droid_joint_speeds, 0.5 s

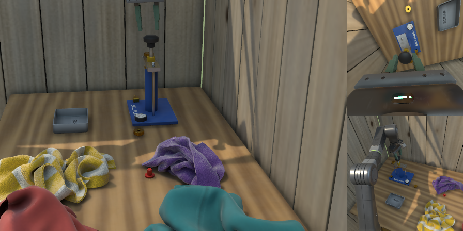R joints -19 47 37 -2 92 122, 706 147 288, 7 -1 -100, -97 23 -7, 39. Torso joints 411. Base. Camera 550 -1298 575, 15 92 -37, 99 -16 2

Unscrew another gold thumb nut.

[-0.15, 0.26, -0.42, 0.06, 0.29, 0.49, 0.64, 0.000, 0.000, 0.000, 0.000]
